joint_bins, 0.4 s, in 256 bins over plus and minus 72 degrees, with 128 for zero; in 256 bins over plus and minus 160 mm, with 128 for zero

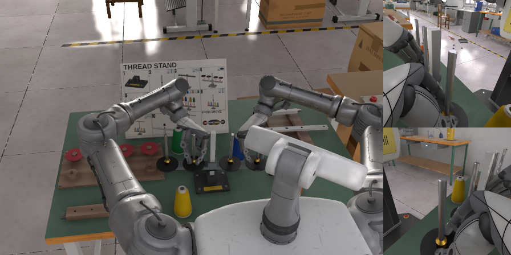R joints 75 46 -65 87 134 -88 -41, 545 -110 118, -51 -12 -85, -27 96 2, 14, tips 15 29 134, 16 72 136, 7 47 80, -11 43 71. L joints 83 42 -76 77 142 -90 -43, 558 97 118, -58 16 -80, 26 97 1, 2, tips 16 -36 133, 19 -61 134, 7 -48 68, -11 -47 60. Torso joints 560. Base. Camera -358 210 1028, 76 -9 -64, -12 -99 -1

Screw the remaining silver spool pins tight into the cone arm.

129 130 126 132 128 132 132 36 128 128 128 128 128 128 128 128 128 128 128 128 128 128 128 128 128 128 128 0 128 128 128 128 128 128 128 128 128 128 128 128 131 128 128 128
